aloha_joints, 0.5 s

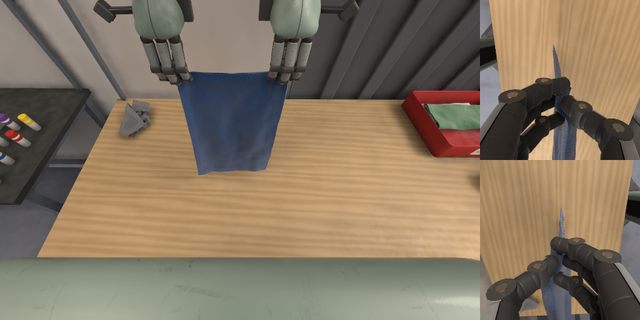R joints 145 16 -122 98 -70 50 -14, 496 -87 1247, 0 0 -100, -100 -1 0, 2, tips 0 -10 144, 23 0 145, 0 10 148, -23 -2 145. L joints 146 21 -123 101 -73 49 -19, 495 131 1246, -1 0 -100, 100 0 -1, 2, tips 0 9 143, 23 1 144, 0 -11 147, -23 0 145. Torso joints 782. Base. Head 0 57. Camera 125 0 1495, 54 0 -84, 0 -100 0
[2.550, 0.372, -2.154, 1.756, -1.271, 0.850, -0.335, 0.02, 0.000, 0.009, 0.143, 0.023, 0.001, 0.144, 0.000, -0.011, 0.147, -0.023, 0.000, 0.145, 2.539, 0.282, -2.128, 1.716, -1.214, 0.871, -0.248, 0.02, 0.000, -0.010, 0.144, 0.023, 0.000, 0.145, 0.000, 0.010, 0.148, -0.023, -0.002, 0.145, 0.782, 0.000, 0.000, 0.000, 0.000, 1.000]

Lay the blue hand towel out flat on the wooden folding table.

[2.550, 0.372, -2.154, 1.756, -1.271, 0.850, -0.335, 0.00, 0.000, 0.002, 0.140, 0.023, 0.001, 0.144, 0.000, -0.003, 0.144, -0.023, 0.001, 0.144, 2.539, 0.282, -2.128, 1.716, -1.214, 0.871, -0.248, 0.00, 0.000, -0.002, 0.140, 0.023, 0.000, 0.144, 0.000, 0.000, 0.144, -0.023, -0.003, 0.144, 0.782, 0.000, 0.000, 0.000, 0.000, 1.000]
